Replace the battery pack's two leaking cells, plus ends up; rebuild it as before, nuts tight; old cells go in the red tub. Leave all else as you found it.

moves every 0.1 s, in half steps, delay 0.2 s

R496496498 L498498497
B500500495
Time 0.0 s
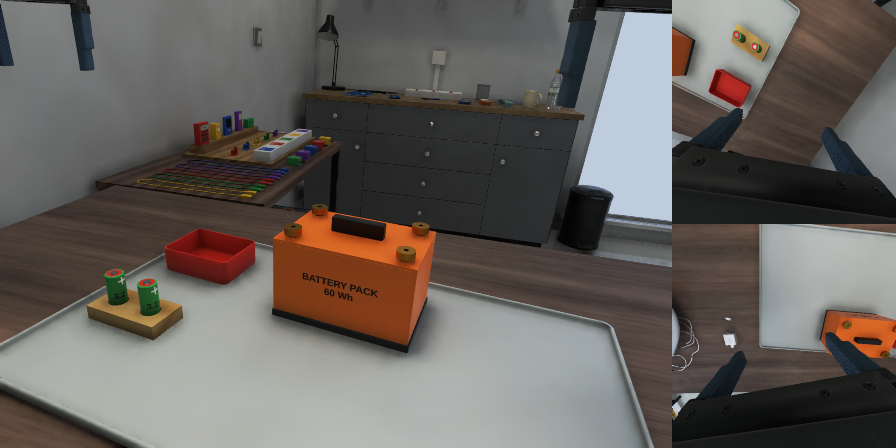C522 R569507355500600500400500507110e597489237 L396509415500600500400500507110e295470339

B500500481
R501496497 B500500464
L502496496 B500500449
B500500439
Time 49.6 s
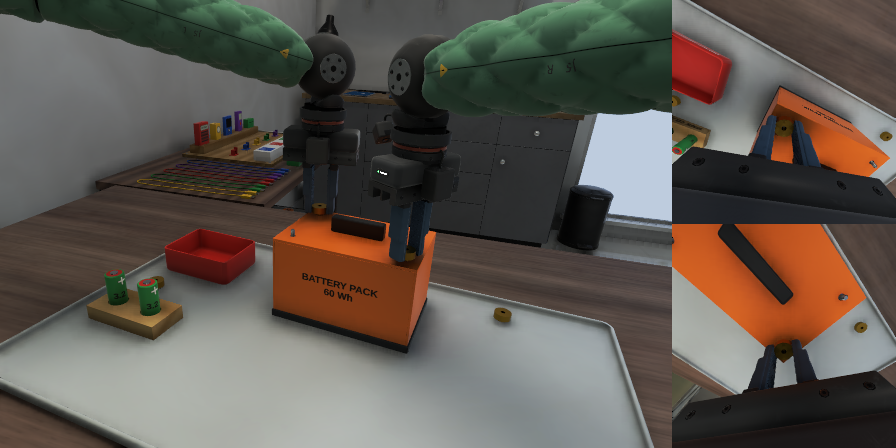C522 R525559376500600500573500569023e579483263 L496559413500600500600500496023e380475365

R496496500500384500500e498524514 L497496499501386502500e533486486
R496496500500386500500 L497496499501386502500
R497496499500388500500 L499496498501388502500
R496496497500394500510e497522512 L499496498500394500510
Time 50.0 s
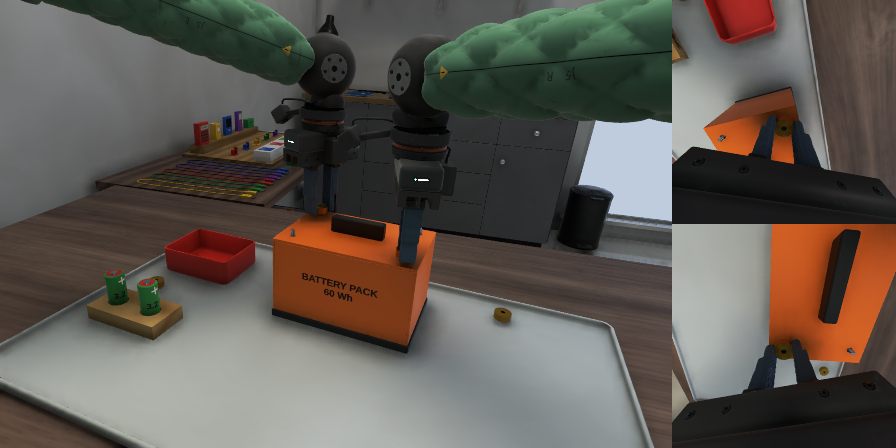C522 R525559376500600500499500600023e579486263 L496559413500600500571500571023e383469363

R496496497500430500500 L497496499500430500500
R495496498500478500500 L497496499500478500500
R497498499500538500500 L497496499500538500500
R497498499500586500500 L497496499500586500500
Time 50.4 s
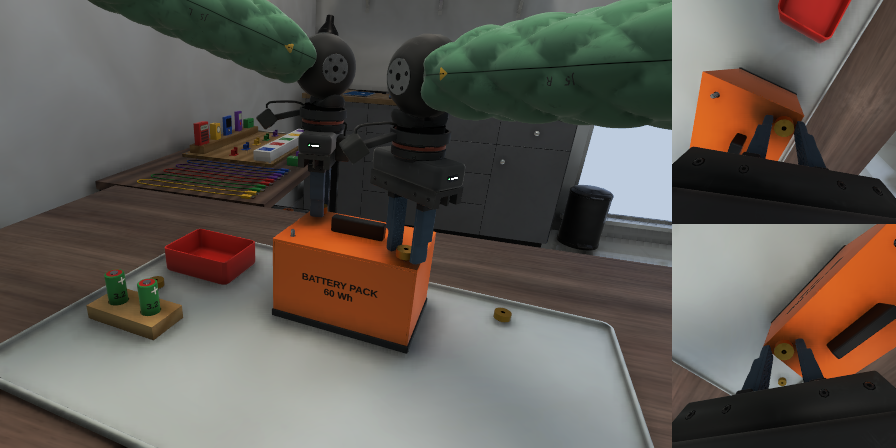C522 R525558376500600500441500581033e580489263 L496559413500600500517500599033e386464360

R497496499500608500500e491494513 L497498499500608500500
R497496499500616500500 L496498497500616500500
R497494499500616500500e490490511 L495496498500616500500
R498498496500614500500 L497498499500614500500e508544512
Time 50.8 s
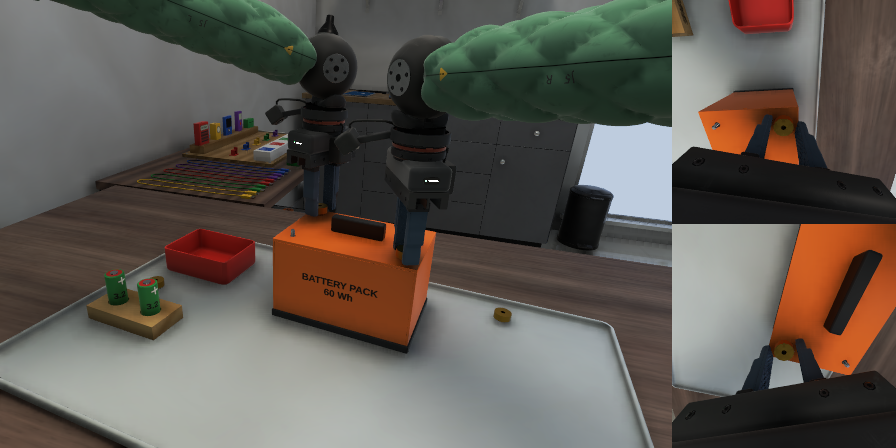C522 R525559376500600500499500600033e580488263 L496559413500600500570501571033e384468362

R497496499502614499500 L499496498500614500500
R497496499500612500500 L499496498499612498500
R497496499500614500500e487490515 L496498500499612498500
R497498499500612500500 L496498500499612498500
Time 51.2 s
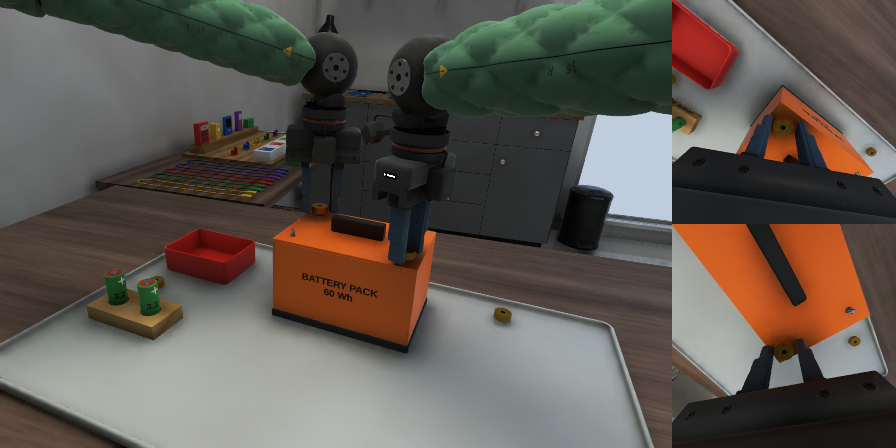C522 R525559376500600500566500575033e579484262 L496558413499600500600501506033e382473365

R497496499500612500500 L496498497500614500500
R497496499500612500500e487490515 L498496496502612499500e512536507
R499496498500614500500 L499496498500612500500
R497494499500612500500 L497496499500612500500
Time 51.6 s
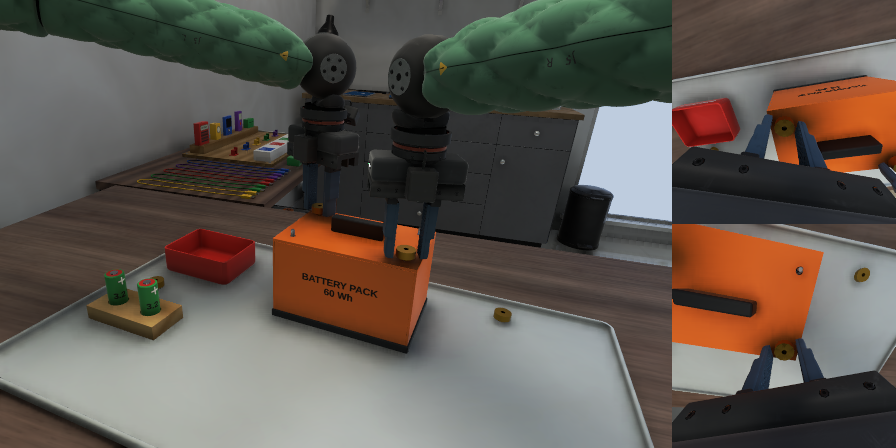C522 R525559376500600500600500502033e578480262 L496559413499600500571500430033e379480367

R497496499500614500500e484486517 L497498499499614498500e512536507
R497498499499614498500 L497498499499614498500
R497496499499612498500 L497498499500612500500
R496496497500614500500e484486517 L497498499500614500500
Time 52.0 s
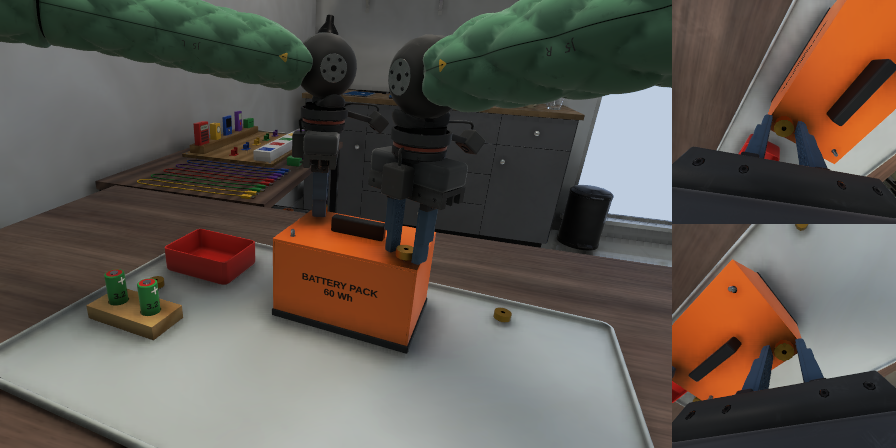C522 R525559376500600500560500420033e576475263 L496559413500600500486500401033e378484368

R496496497500614500500 L499496498500614500500
R499496498500606500481 L496496497500606500481
R499498498500568500500 L496496497500568500500
R497496499500528500500 L497496499500528500500
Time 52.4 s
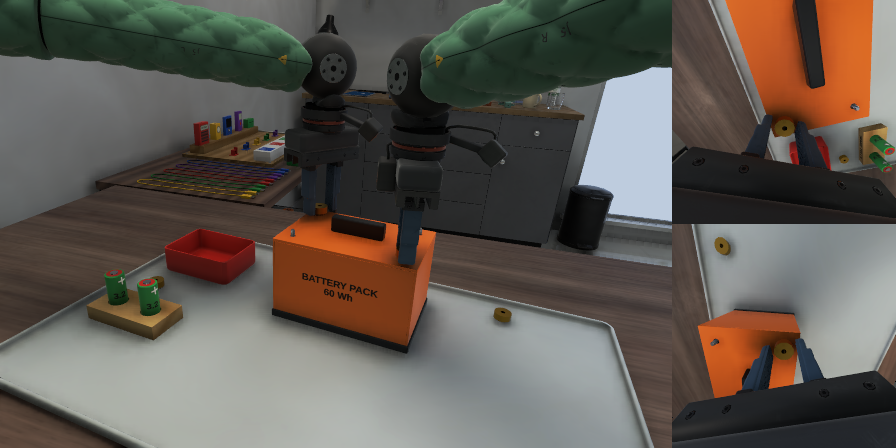C522 R525558376500600500482500402033e573469263 L496559413500600500417500444033e377488369

R497496499500508500500 L497496499500508500500
hold
hold
hold
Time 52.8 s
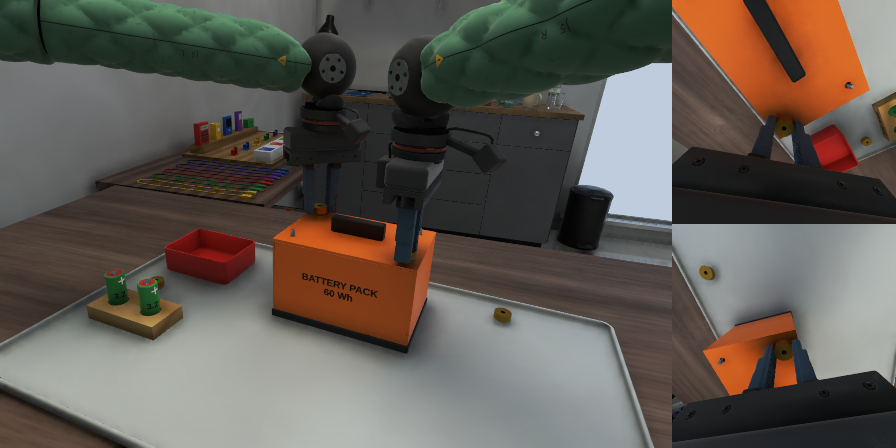C522 R525559376500600500461500408023e573468263 L496559413500600500407500463024e376490370

hold
R497496499500452500500e499518516 L497496499500454500500e520504495
R497496499500406500500 L497496499500406500500
R497496499500388500500 L499496498500388500500
R497496499500386500500 L499496498500386500500e522494494
R497496499500388500500 L497496499500388500500
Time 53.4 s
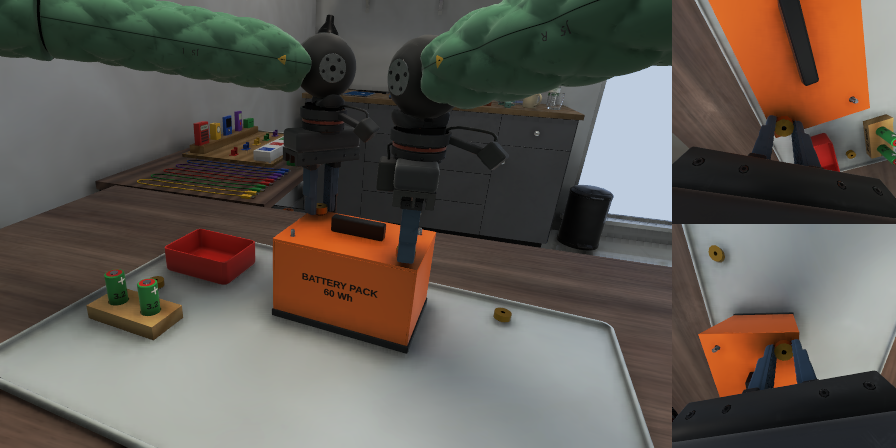C522 R525559376500600500492500400023e573469263 L496559413500600500423500436023e377488369

R497496499500384500500e502532514 L497496499500384500500
R497496499500384500500 L497496499500384500500
R497496499500388500500 L497496499500388500500
R497496499500386500500e502532513 L497496499501384502500e527490492
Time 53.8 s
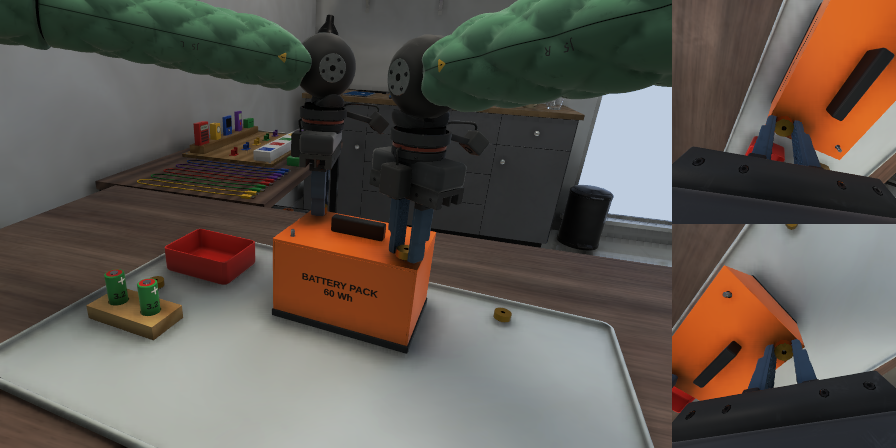C522 R525559376500600500569500428023e576475263 L496559413500600500497500400023e377484368

R497494499500388500500 L497496499501388502500
R497494499500386500500 L497496499500386500500
R497494499500384500500e502530513 L497496499500384500500
R497494499500386500500 L497496499501386502500
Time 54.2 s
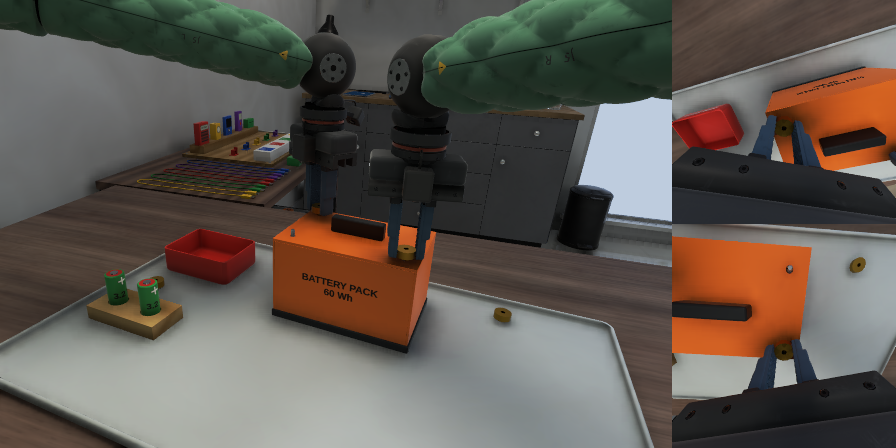C522 R525559376500600500600500501023e577480263 L496559413500600500571500430023e379479367

R497494499500386500500e498524514 L497496499501386502500e531490490
R497494499500388500500 L499496498500388500500
R497494499500388500500 L497496499500388500500
R497494499500386500500e499526512 L497496499501386502500
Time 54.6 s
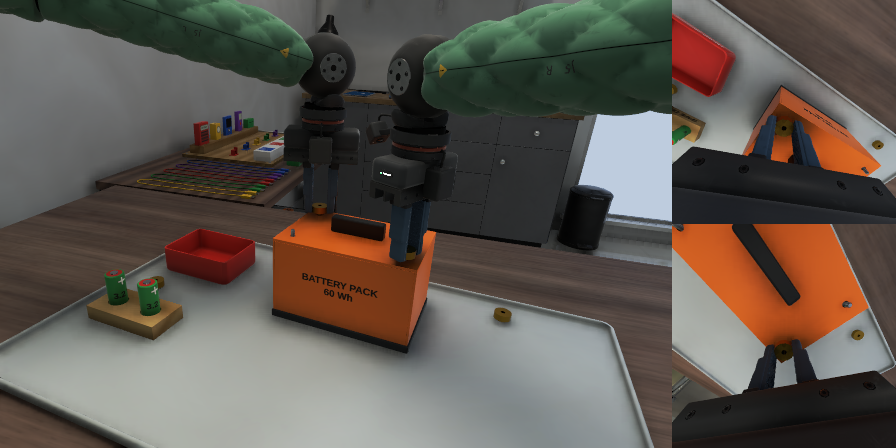C522 R525559376500600500565500576023e579484263 L496558413500600500600500507023e381474365

R497494499500386500500 L497496499501386502500e536488487
R497494499500388500500 L499496498500388500500
R497494499500394500510e497522512 L499496498500394500510
R497494499500430500500 L497496499500430500500
